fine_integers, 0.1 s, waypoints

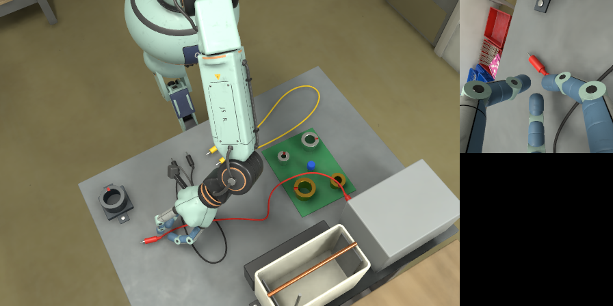R 505 -337 50, -15 -69 -71, 15 70 -70, 16, tips 0 -16 145, 14 8 145, -14 8 145. Base. Camera 901 -347 1028, -44 20 -87, 49 87 -5
50533,-33658,5003,-3007,-28196,11568,1571,0,-1604,14508,1374,770,14484,-1364,790,14466,0,0,0

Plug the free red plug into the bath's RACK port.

50040,-34528,4003,-1162,-28779,11732,533,0,-1407,14417,1035,624,14365,-969,578,14343,15,-16,-2
